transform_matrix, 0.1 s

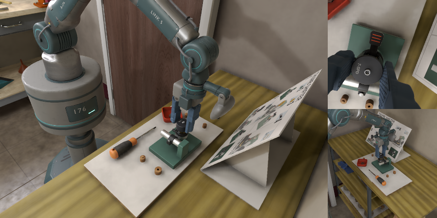R 660 146 106, 1 0 -100, 99 10 1, 42. Base. Camera 978 -271 585, -56 54 -62, 66 75 5
matrix: -0.101 0.995 0.005 0.660 0.995 0.101 0.000 0.146 0.000 0.005 -1.000 0.106; gripper: 0.042
base: 0.000 0.000 0.000

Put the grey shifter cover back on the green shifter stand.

matrix: -0.101 0.995 0.005 0.660 0.995 0.101 0.002 0.145 0.002 0.005 -1.000 0.101; gripper: 0.036
